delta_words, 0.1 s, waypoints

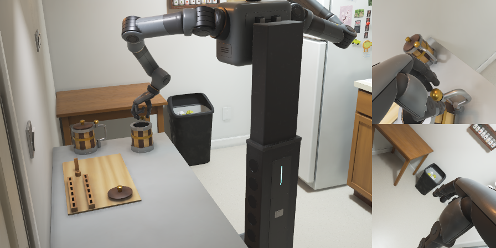R 530 261 2216, 0 100 0, -49 0 87, 96, tips 17 -13 122, 29 106 123, 6 107 125, -18 107 121. L -237 636 1883, 0 100 0, 99 0 14, 30, tips 17 -23 123, 26 -70 125, 6 -70 125, -13 -41 66. Base. Camera 1603, -1 34 94, 100 3 0

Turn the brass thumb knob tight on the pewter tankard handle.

R right 1 up 1 near 1 L left 2 ccw 14 open 1t500501500i500500500m500499499r500500500 B500500500
